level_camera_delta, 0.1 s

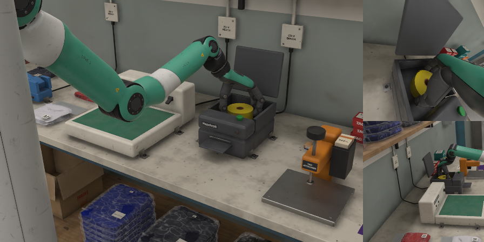R 182 630 1401, 0 100 0, 98 0 18, 80, tips 21 9 153, 30 109 155, 5 111 154. Camera 729, -1 43 90, 100 2 0

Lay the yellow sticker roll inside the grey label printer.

R501500500500500500485t500519499i499487500m502492499
